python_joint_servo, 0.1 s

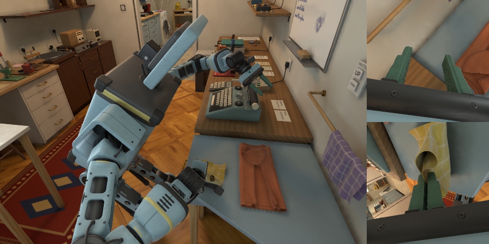R joints 77 75 -55 140 97 -43 61, 368 -151 839, 13 78 -62, -10 -61 -79, 2. L joints 124 65 -71 113 81 -49 -18, 610 235 1034, 71 -50 -50, -71 -50 -50, 49. Torso joints 301. Base. Camera 424 -732 1459, -18 82 -55, 98 19 -4
right.servo_j([1.339, 1.314, -0.953, 2.448, 1.698, -0.759, 1.064])
right.gripper.move(0.002)
left.servo_j([2.156, 1.126, -1.240, 1.966, 1.418, -0.861, -0.310])
left.gripper.move(0.049)
torso.move(0.301)
base.move(0.000, 0.000, 0.000)

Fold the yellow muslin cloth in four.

right.servo_j([1.485, 1.225, -0.983, 2.468, 1.627, -0.895, 1.248])
right.gripper.move(0.003)
left.servo_j([2.158, 1.127, -1.239, 1.966, 1.419, -0.862, -0.310])
